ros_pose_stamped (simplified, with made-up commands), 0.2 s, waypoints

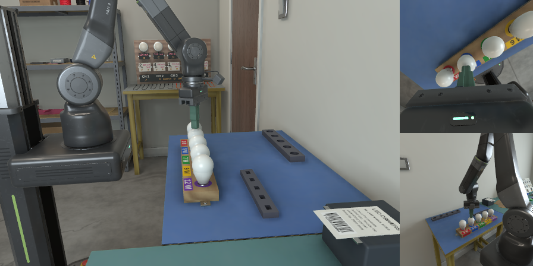R 391 -14 912, 1 0 -100, -52 -85 0, 0. Base. Camera 316 -899 1148, 10 95 -29, 99 -11 -2
pose: {position: {x: 0.3912, y: -0.0140, z: 0.9117}, orientation: {x: 0.963, y: -0.271, z: 0.005, w: 0.001}}
gripper: {position: 0.0000}
base: {forward: 0.0000, left: 0.0000, turn_left: 0.000}

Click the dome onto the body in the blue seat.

pose: {position: {x: 0.3933, y: 0.0059, z: 0.9317}, orientation: {x: 0.962, y: -0.272, z: -0.001, w: -0.001}}
gripper: {position: 0.0004}
base: {forward: 0.0002, left: -0.0003, turn_left: 0.000}
